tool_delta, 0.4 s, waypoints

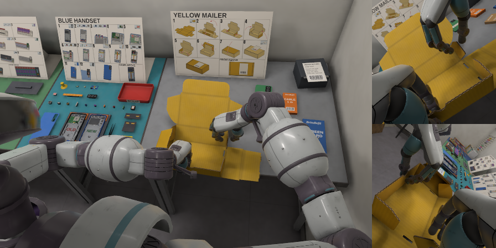R 61 912 619, 3 99 17, -98 -1 22, 24, tips 21 36 153, 30 80 155, 6 80 154. L -100 942 521, 0 100 0, -24 0 -97, 2, tips 22 -44 152, 30 -67 154, 6 -67 155. Base. Camera 986, -8 79 60, 99 10 0

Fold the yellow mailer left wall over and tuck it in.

R501500513500500500489t500506500i500493500m500495500 L500503466500500501526t500512501i500487500m500486500 B500500500
